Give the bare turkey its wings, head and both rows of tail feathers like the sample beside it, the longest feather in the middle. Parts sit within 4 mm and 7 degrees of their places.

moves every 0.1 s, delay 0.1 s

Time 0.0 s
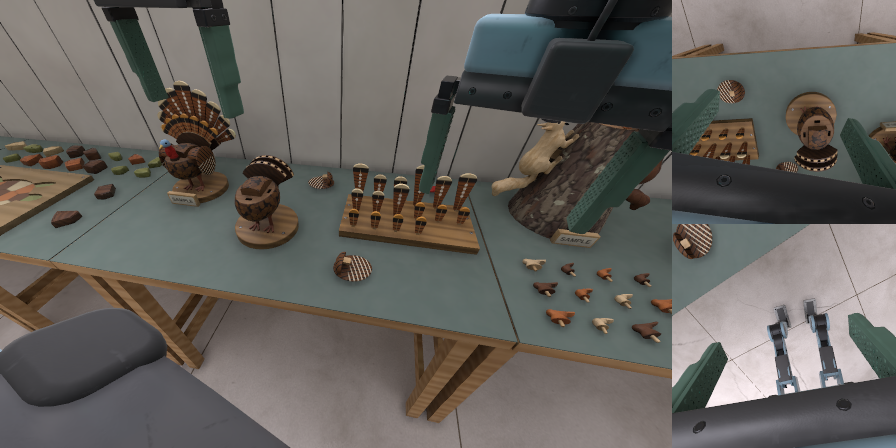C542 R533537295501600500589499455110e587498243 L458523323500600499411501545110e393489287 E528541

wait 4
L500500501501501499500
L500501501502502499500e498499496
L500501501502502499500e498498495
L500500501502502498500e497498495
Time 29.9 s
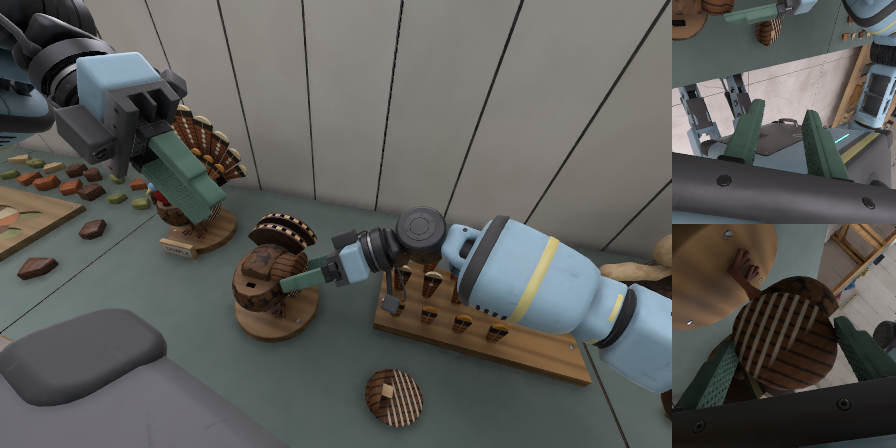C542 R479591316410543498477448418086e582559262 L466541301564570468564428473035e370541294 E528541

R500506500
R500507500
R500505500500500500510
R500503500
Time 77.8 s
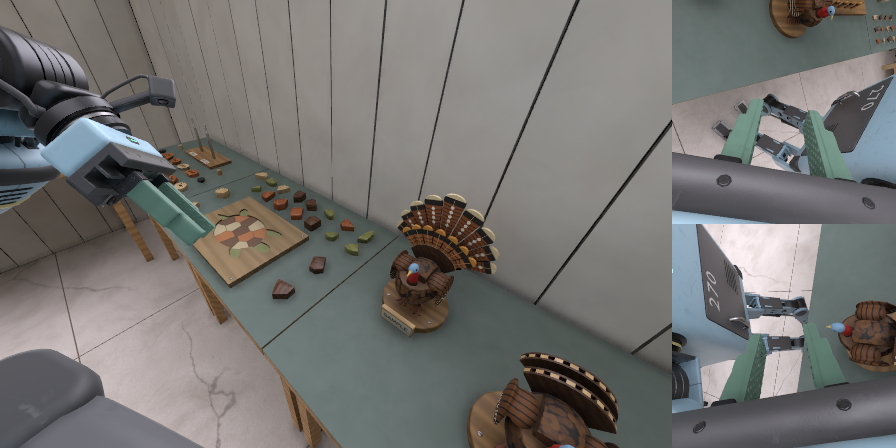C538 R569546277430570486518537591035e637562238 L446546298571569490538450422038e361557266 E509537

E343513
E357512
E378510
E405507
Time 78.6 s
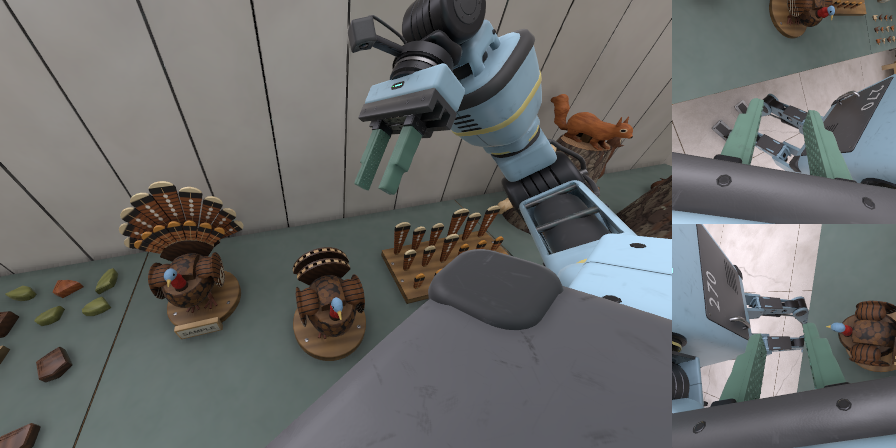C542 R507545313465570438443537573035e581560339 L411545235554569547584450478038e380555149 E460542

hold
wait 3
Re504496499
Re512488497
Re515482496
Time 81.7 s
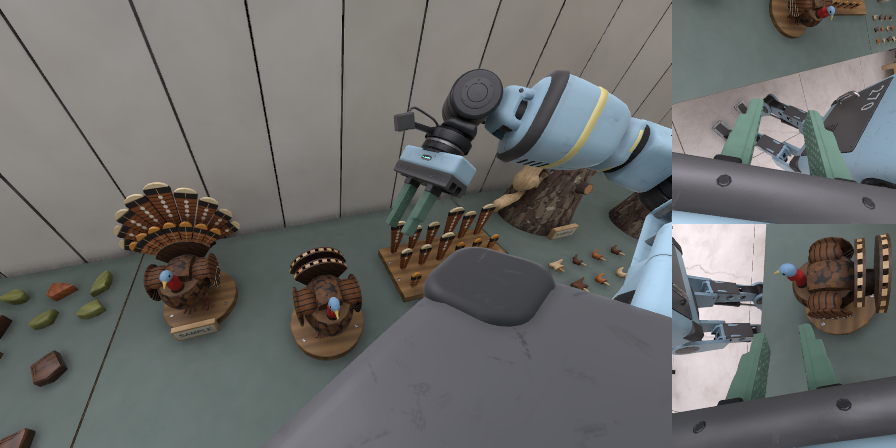C542 R525578328454577455453522585028e617545315 L411545234554569548584450478038e380555148 E460542

R526545520507507501500
R526545521506507501500
R526545521506506500500
R525545520507506501500
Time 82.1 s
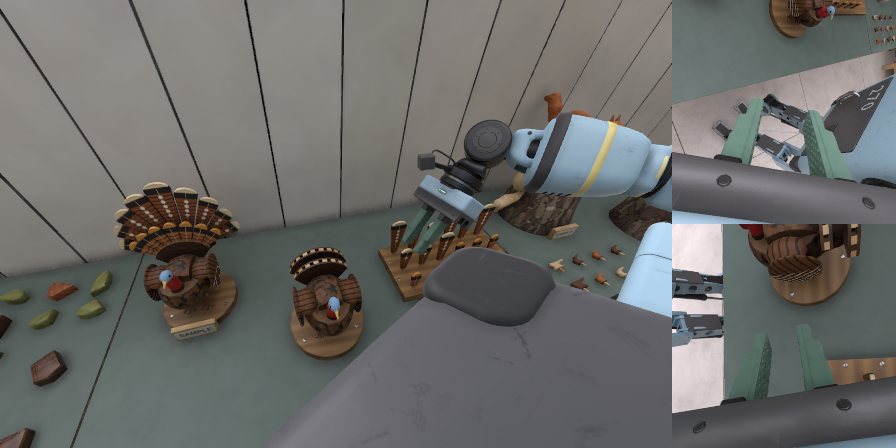C542 R535596336449579465460514591025e623544307 L411545234554569548584450478038e380555148 E460542

R525545519507506501500
R524544519506506501500
R519540517505505501500
R513537513505504501500e499506502
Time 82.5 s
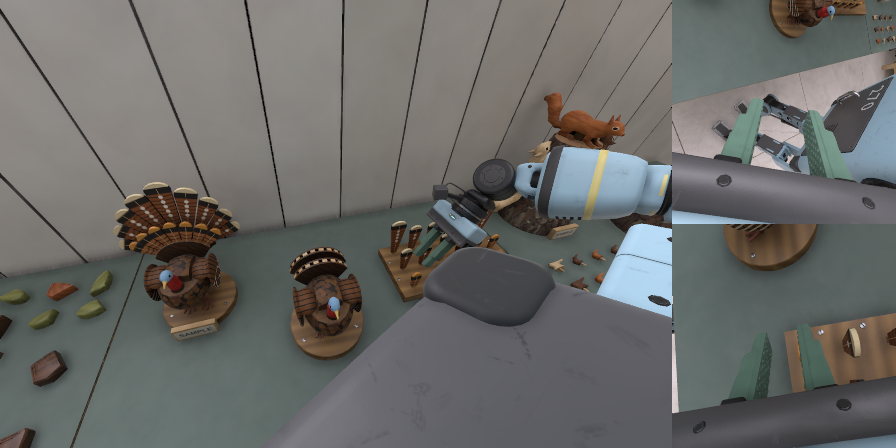C542 R546617345445581478468504595025e625544304 L411545234554569548584450478038e380555148 E460542

R505531508504503501500
R498524503
R493518500
R491514498
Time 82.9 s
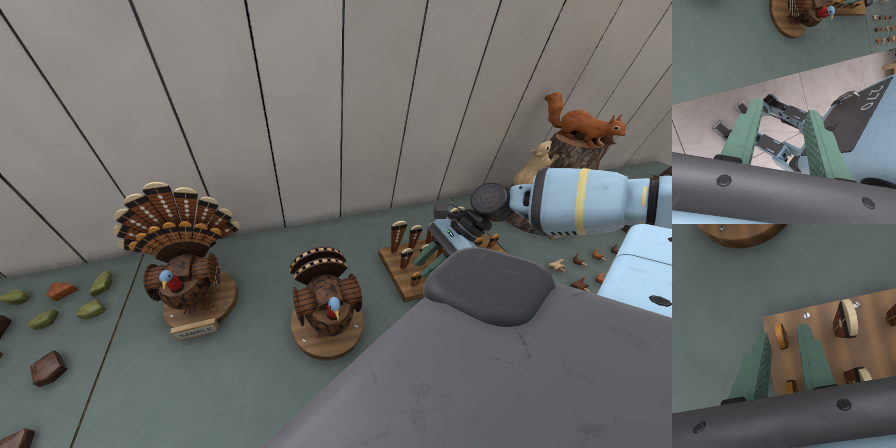C542 R546628347443581482471500596025e623546307 L411544234554569548584450478038e380555148 E460542

R494508498
R498503499
hold
hold
hold
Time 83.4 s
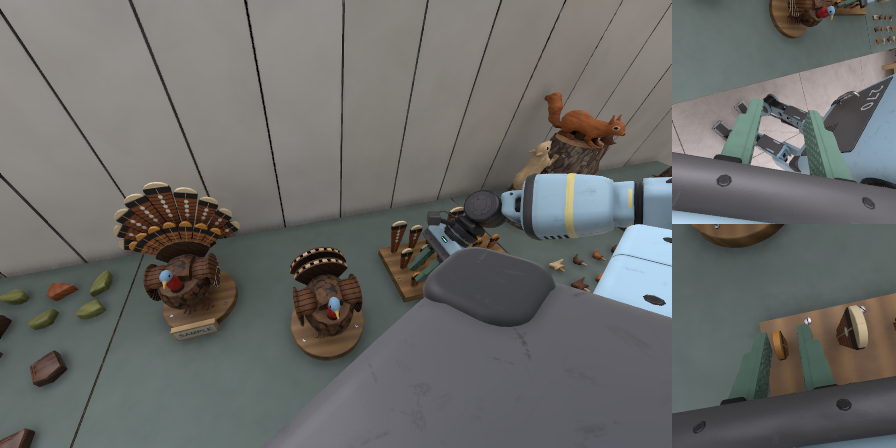C542 R545630347444581483471500596025e622546308 L411545234554569548584450478038e380555148 E460542

R501500499
R502501498
R502501497
R502501497
hold
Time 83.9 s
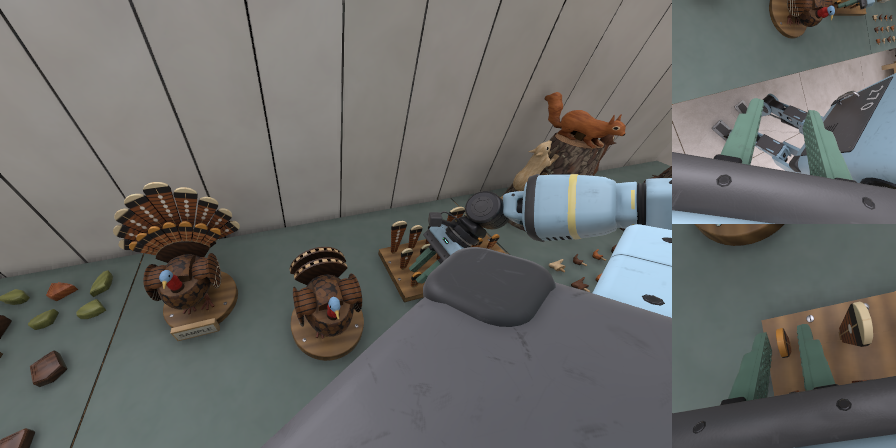C542 R546630346444581483471500596025e623546308 L411545234554569548584450478038e380555148 E460542

hold
R500500500500500500475
hold
hold
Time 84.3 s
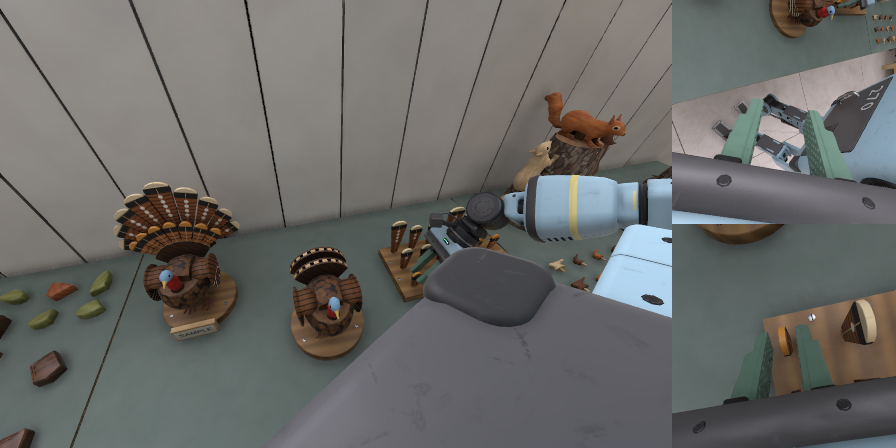C542 R546631345444581483471500596008e623546307 L411545234554569548584450478038e380555148 E460542

hold
R500499500
R500494500
R499488500
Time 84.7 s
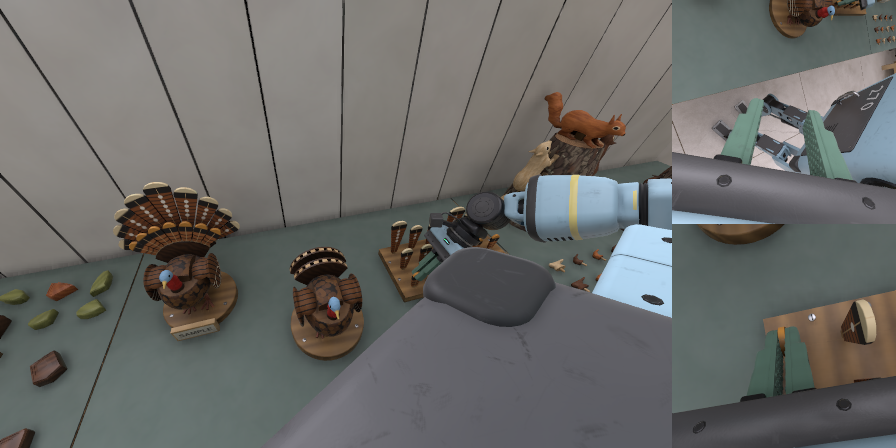C542 R546630345444581483471500596005e623545307 L411545234554569548584450478038e380555148 E460542

R497482499501500499500
R493477498501500498500
R484472496501500496500
R475468494501500493500
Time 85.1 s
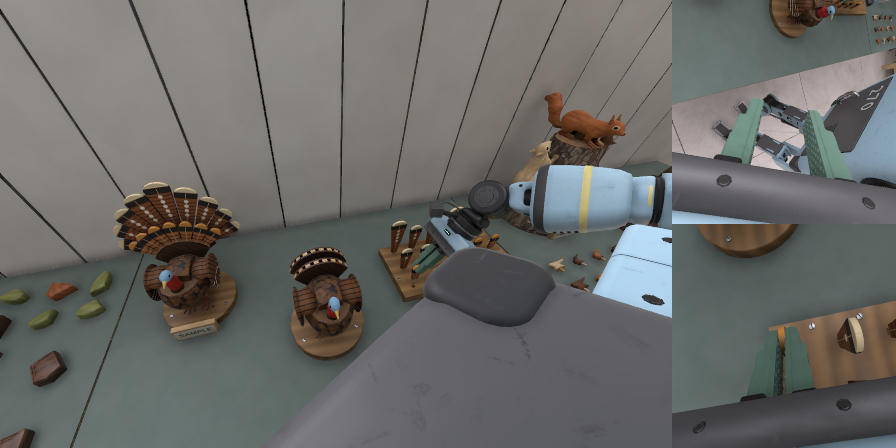C542 R544622345445582484471500596005e624544305 L411545234554569548584450478038e380555148 E460542

R468465493502500492500
R465465492503500491500
R464465492503500490500
R463466492502501490500
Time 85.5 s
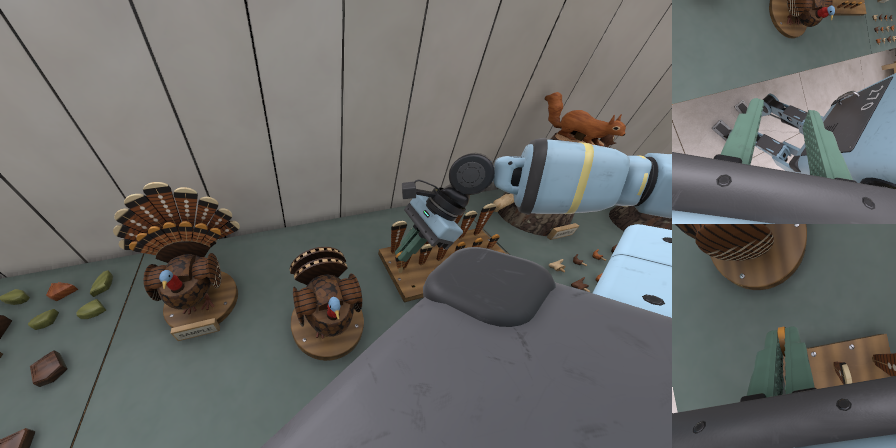C542 R528605341458590488471500596005e619545312 L411545234554570548584450478038e380555148 E460542

R462467492502501491500
R460468492503500490500
R459472491503500489500e451504543
R456476491503500489500e443499542
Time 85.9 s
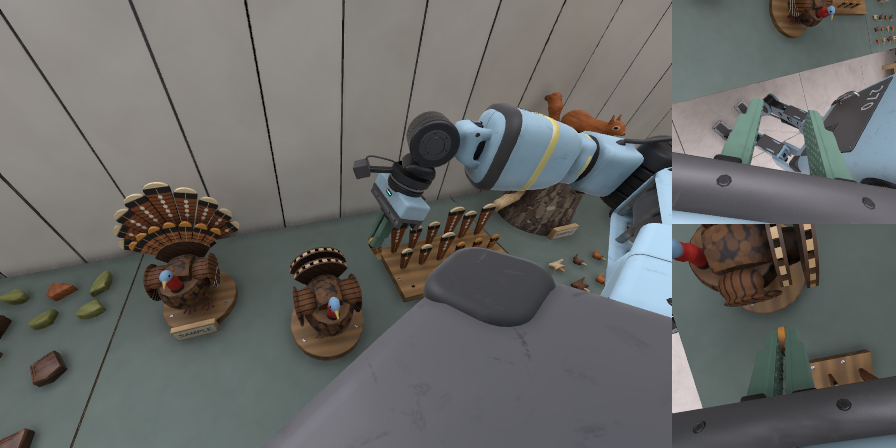C542 R513592338471595491471500596005e608548325 L411545234554570548584450478038e380555148 E460542

R454481491503500488500e434495539
R453487489503500487500
R453492489503500488500
R457498490503500489500
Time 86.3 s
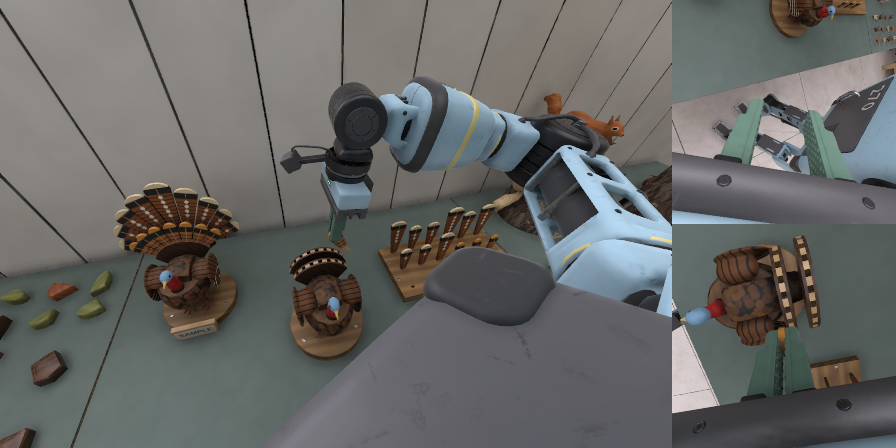C542 R491585333491600497471500596005e572546343 L410545234554570548584450478038e380555148 E460542

R463501492503500490500
R470503493502500492500
R478504495502500495500
R483504496502500496500
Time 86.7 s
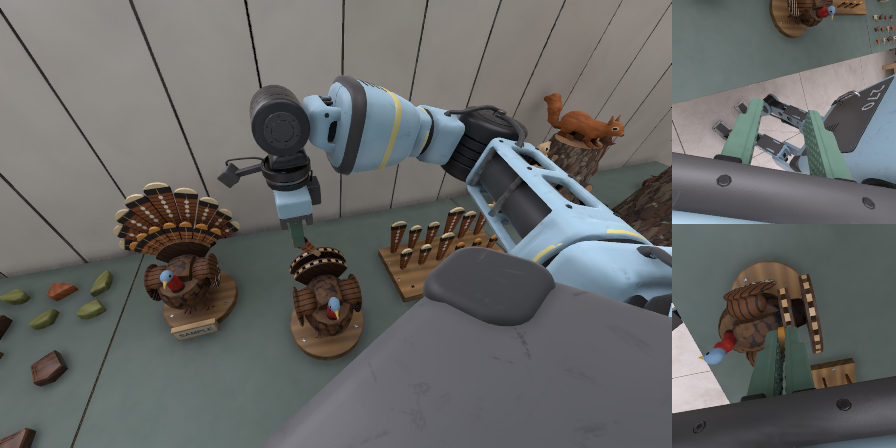C542 R478586330504600501471500596005e551545346 L410545234554570548584450478038e380555148 E460542

R481505495501500495500e473493499
R476507494501500493500e464485496
R472510494502500492500e458487493
R472512493503500492500e458491491
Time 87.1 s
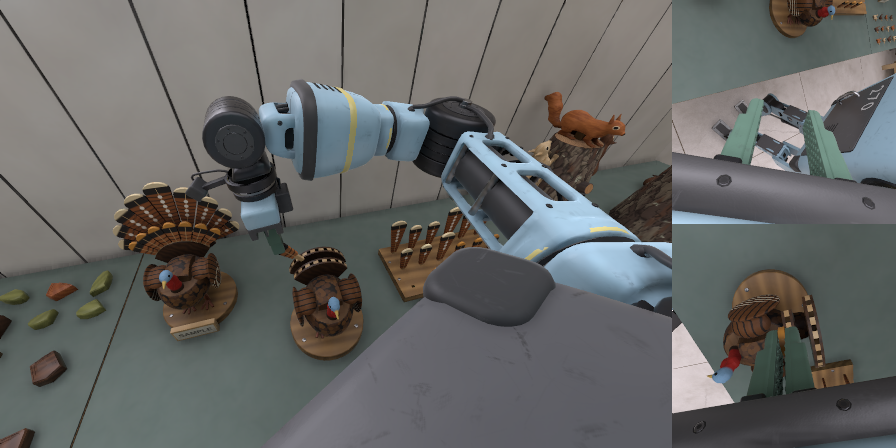C542 R468589327513599504471500596005e536540344 L411545234554570548584450478038e380555148 E460542

R481517495502500492500e468495492
R491516499502500495500e480497494
R501513501501500497500
R507512502
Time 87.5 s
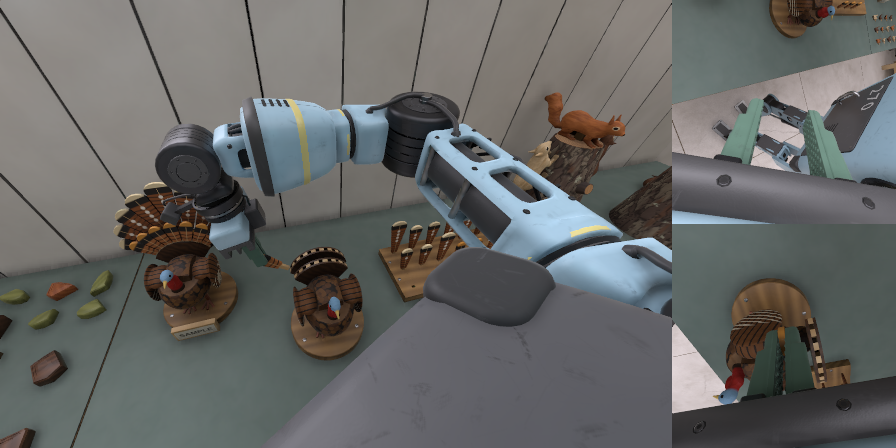C542 R463595326522597507471500596005e527539341 L411545234554569548584450478038e380555148 E460542

R506508502
R503503501
hold
hold
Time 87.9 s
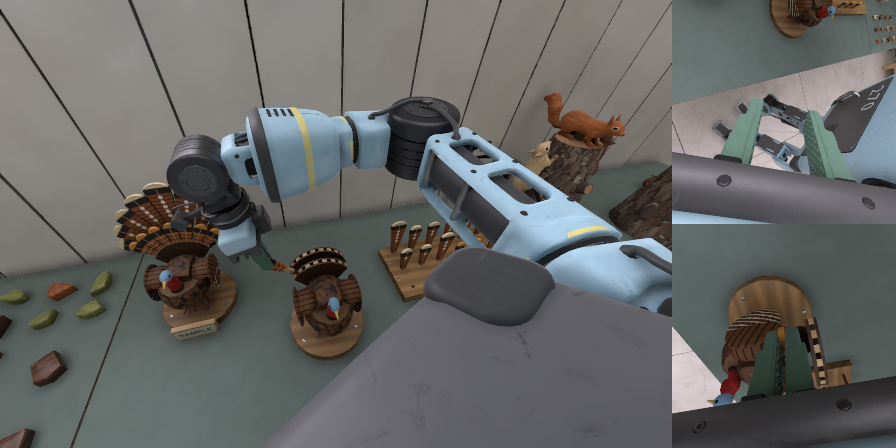C542 R465598327523597506471500596005e528540342 L411545234554569548584450478038e380555148 E460542

hold
R502501500
R504503500500500501500
R505504500
R504503500
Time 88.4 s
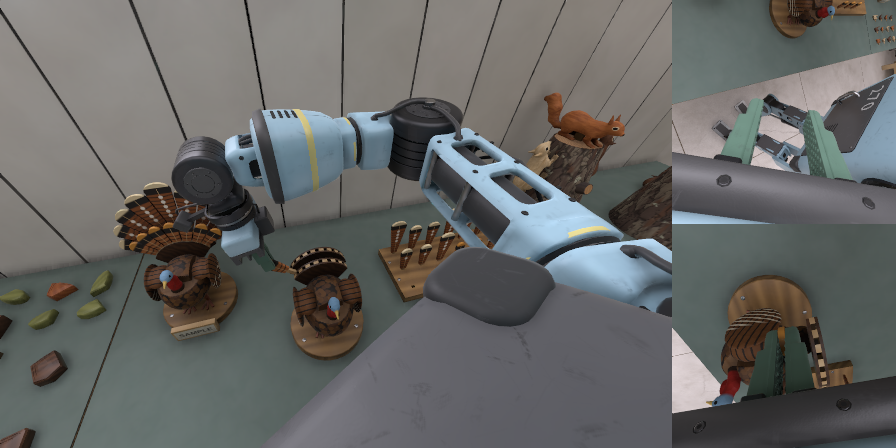C542 R466599327522597506471500596005e530541342 L411545234554569548584450478038e380555148 E460542

R503503501
R503503501
hold
hold
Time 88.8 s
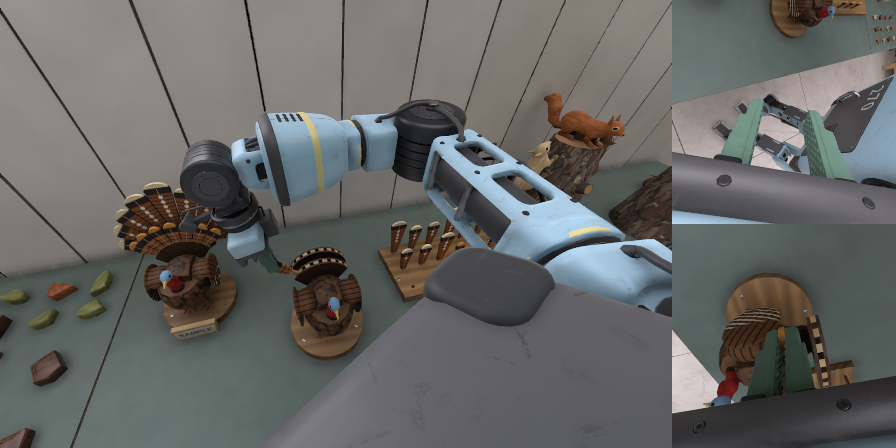C542 R468600327522597506471500596005e531542342 L411545234554569548584450478038e380555148 E460542

hold
R503503501
R507506502
R508507502
R506505502500500500512
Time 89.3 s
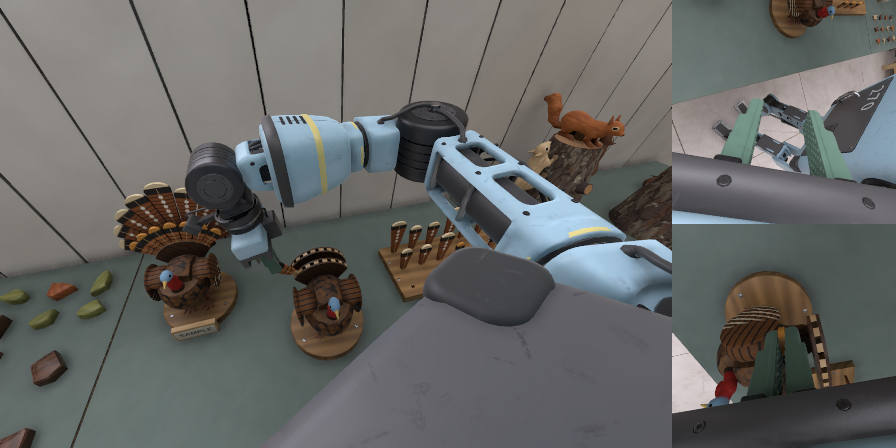C542 R469601327522597506471500596005e533543343 L411545234554569548584450478038e380555148 E460542

hold
hold
hold
hold
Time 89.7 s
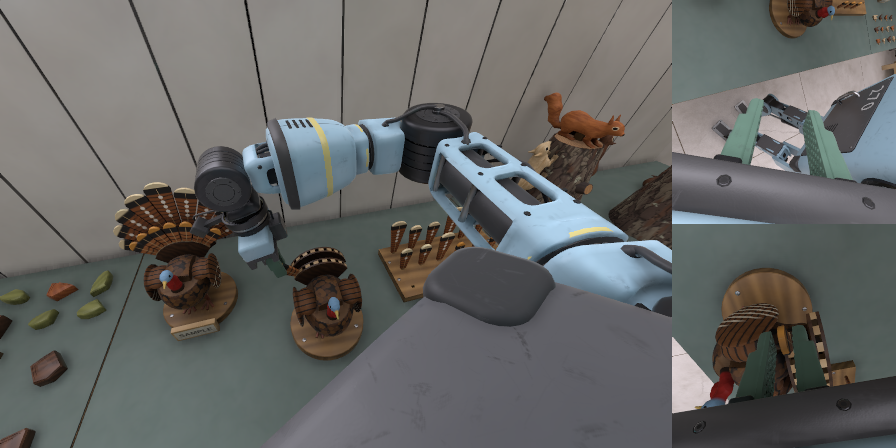C542 R470602328522597506471500596017e533543343 L411545234554569548584450478038e380555148 E460542

hold
R499495500
R498488499
R499483499
R504482501500500501505
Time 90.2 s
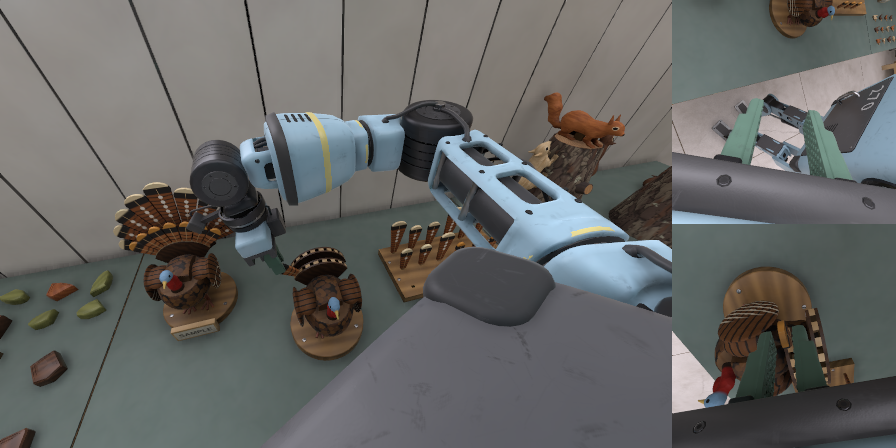C542 R470599328522597506471500596017e533542343 L411545234554569548584450478038e380555148 E460542

R516484504499500502500
R528487507498500504504
R534490508499500505500e543495504
R533494508499500504500
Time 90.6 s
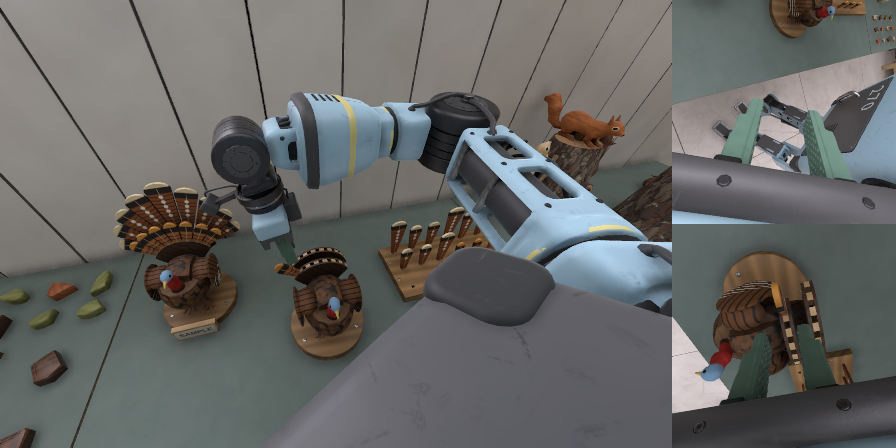C542 R480592330516599505471500596026e547539345 L410545234554569548584450478038e380555148 E460542

R526497506499500503500
R520498505499500502500
R520499505499500502500
R524499506499500503500
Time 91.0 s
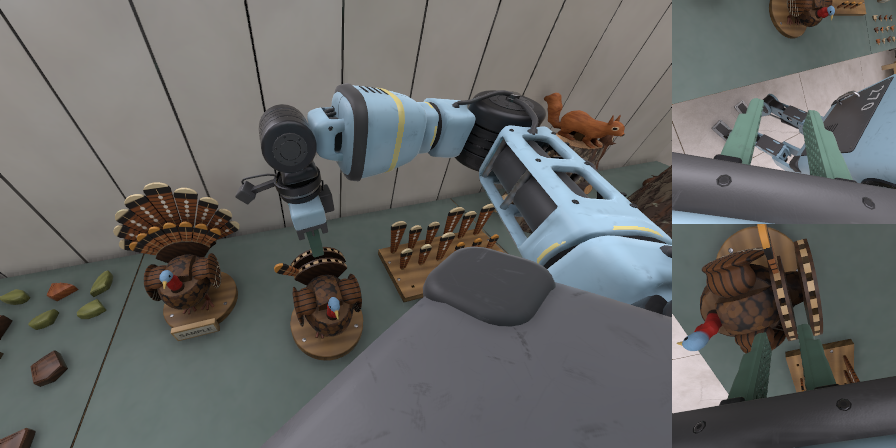C542 R490591333512599503471500596026e560540345 L410545234554569548584450478038e380555148 E460542

R535500508499500505500
R544503510499500506500
R550507511498500506500
R550510511498500506500
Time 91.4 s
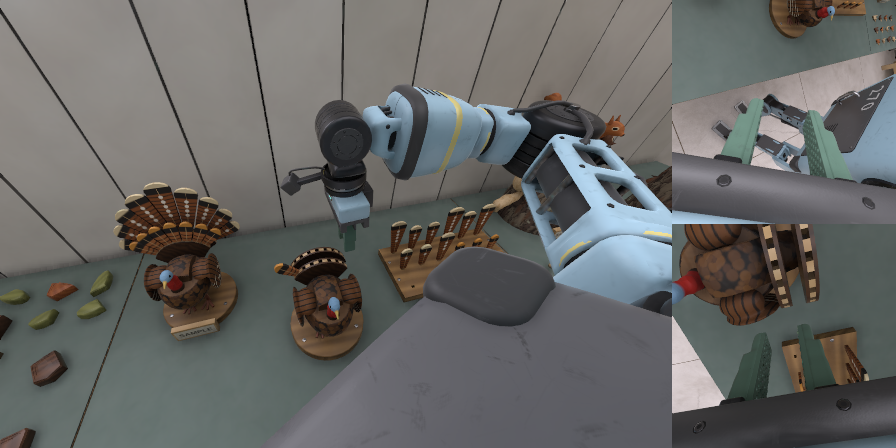C542 R508592337504600501471500596026e583543340 L410545234554569548584450478038e380555148 E460542

R549514511498500506500
R549518511498500506500
R548521511499500505500
R547524511499500505500
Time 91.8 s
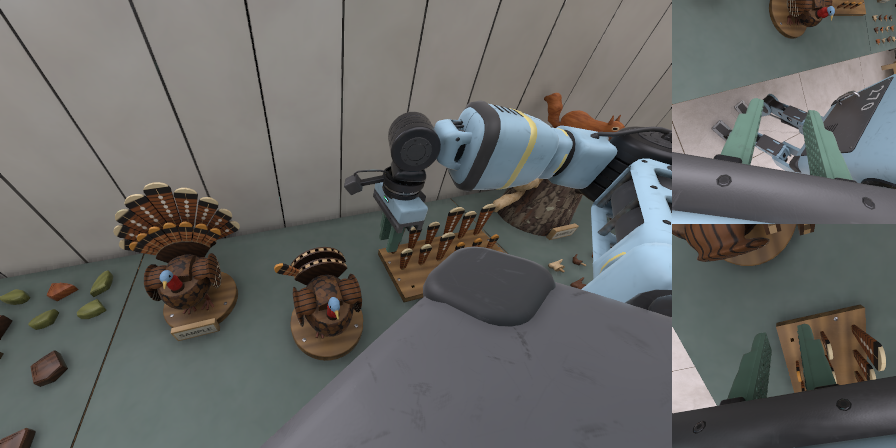C542 R529600342494600498471500596026e607547325 L410545234554569548584450478038e380555148 E460542

R545527510498500505500
R543529510498500506500e532505464
R542530510499500505500
R541530509499500505500
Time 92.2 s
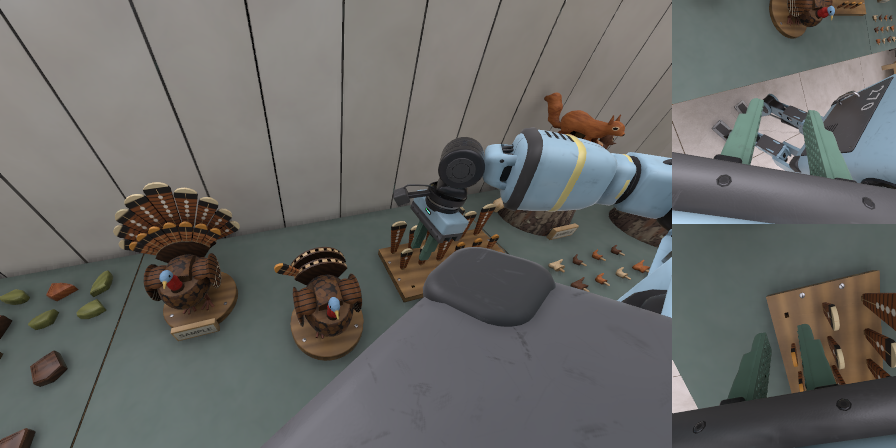C542 R546610346487599496471500596026e619548313 L411545234554569548584450478038e380555148 E460542

R535529508499500504500
R528528507499500504500
R517526504
R508523502500500501500
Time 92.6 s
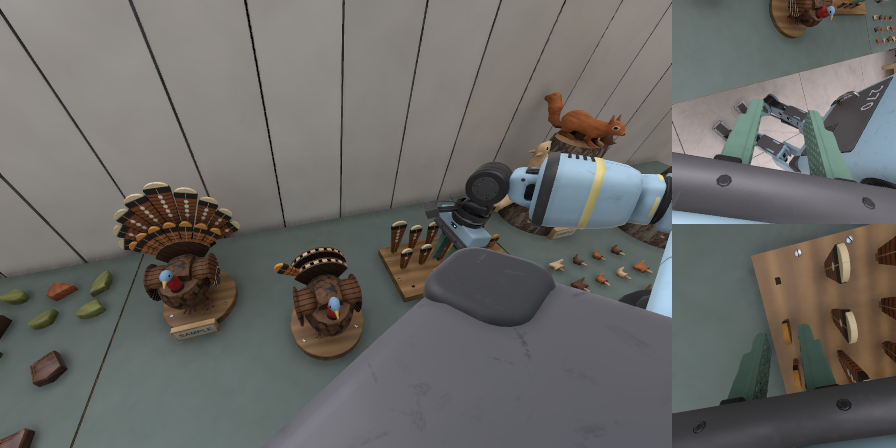C542 R560623350481598494471500596026e625548303 L411545234554569548584450478038e380555148 E460542

R501519501
R498516500
R498510499
Re500504500
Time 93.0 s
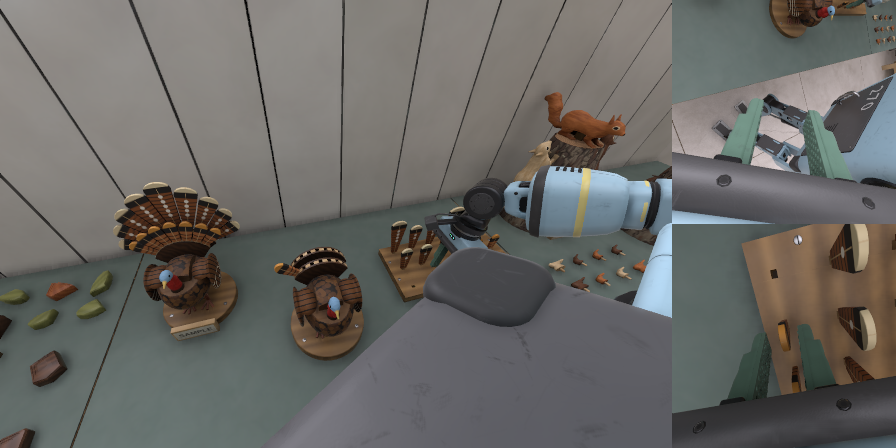C542 R560631350480598494471500596026e624548305 L411545234554569548584450478038e380555148 E460542

hold
R500500500
hold
hold
R500500500500500500474
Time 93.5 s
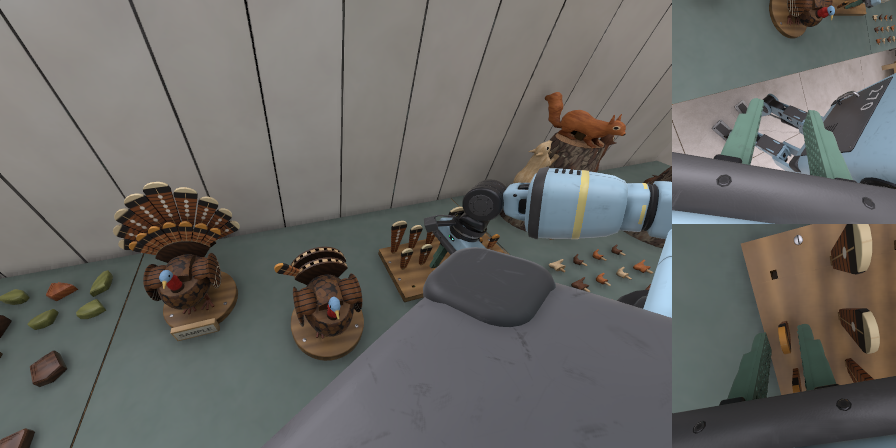C542 R560631349480598494471500596026e624549305 L411544234554569548584450478038e380555148 E460542

hold
hold
hold
hold
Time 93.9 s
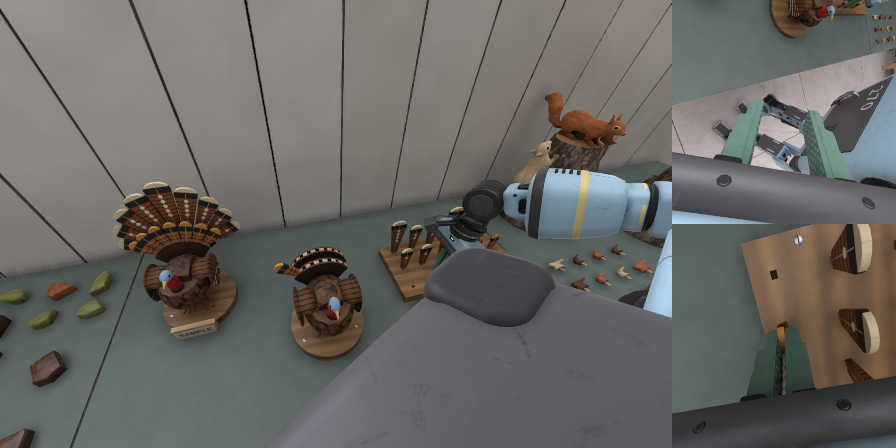C542 R560631349480598494471500596005e624548305 L411544234554569548584450478038e380555148 E460542

hold
R500497500
R500490500
R498483500
R494479499500500499500
R485474496501500498500
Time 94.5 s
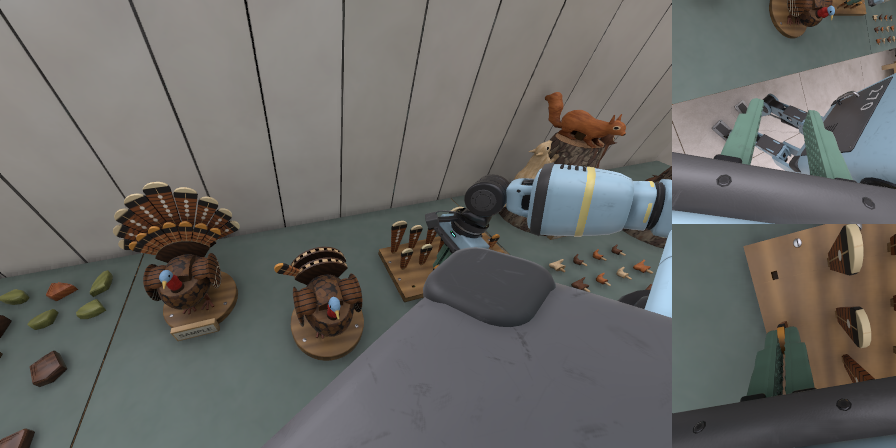C542 R559626349480598494471500596005e625548303 L411544234554569548584450478038e380555148 E460542

R474468494501500496500
R466465492501500494500
R462465491501500493500
R459465491502500493500
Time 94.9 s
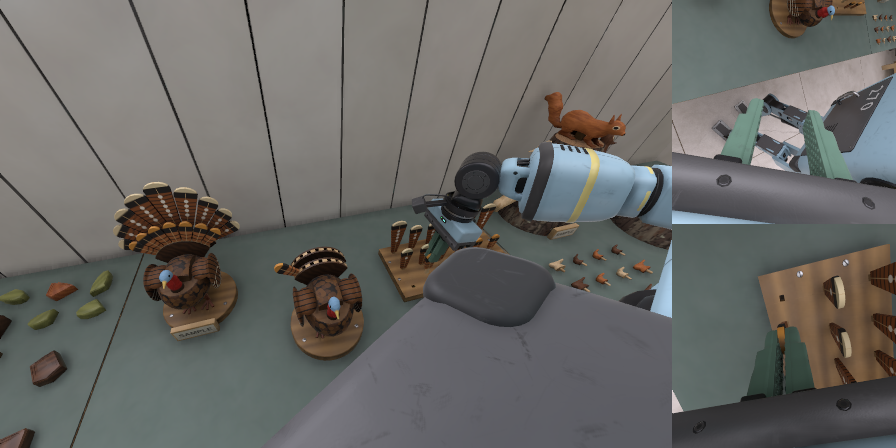C542 R550614347486599496471500596005e622548308 L411544234554569548584450478038e380555148 E460542

R459465491502500493500
R458467491501500493500
R456469490501500493500e455491541
R454473490502500492500
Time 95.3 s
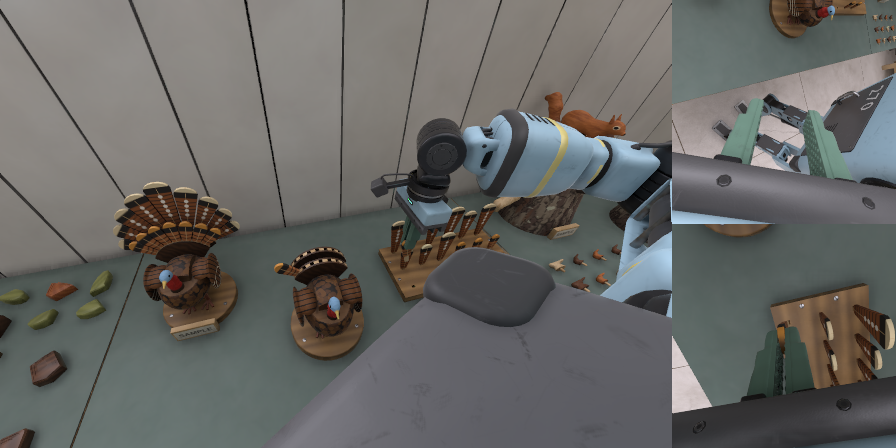C542 R530597342498600499471500596005e604546328 L411544234554570548584450478038e380555148 E460542

R453476490502500492500
R451482489502500492500
R450485489502500491500
R453491489502500492500e436485518
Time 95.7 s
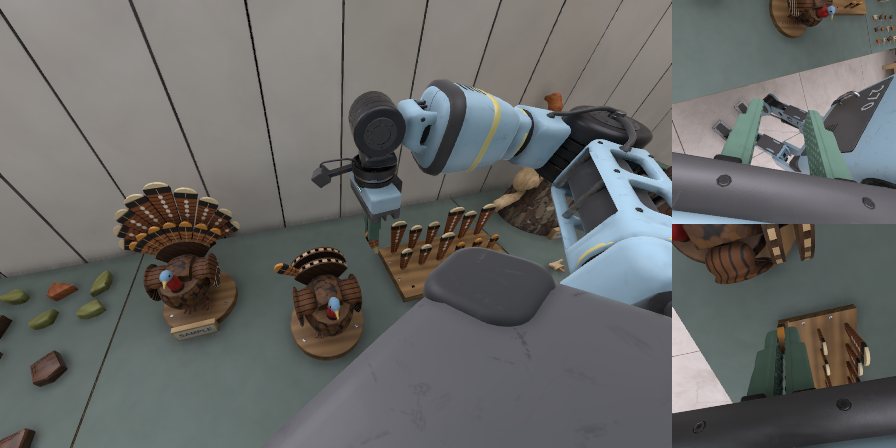C542 R509588337511599503471500596005e576541342 L411545234554570548584450478038e380555148 E460542

R458495490502500493500e443486511
R466498492502500494500e453484505
R474501493501500496500e465488502
R479500495501500497500e474490500
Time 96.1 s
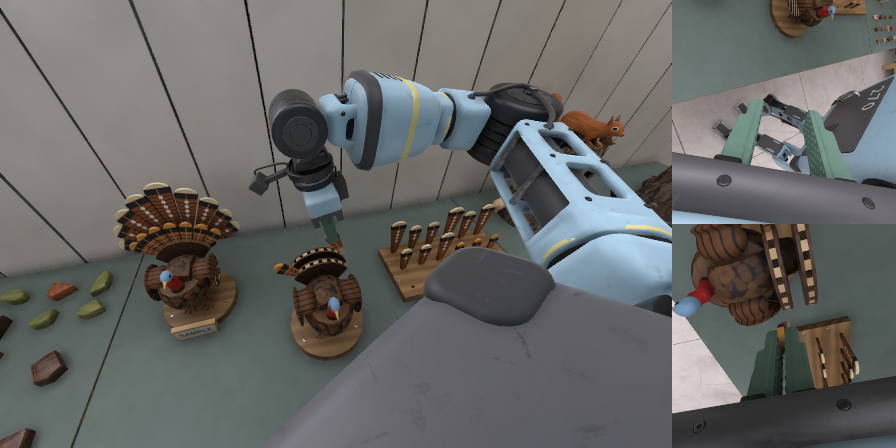C542 R494586334521598506471501596005e559536345 L411545234554570547584450478038e380555148 E460542

R480502495501499497500e473487498
R475502494501499496500e467489497
R468504492501500495500e457490494
R467506492502500494500e455489491
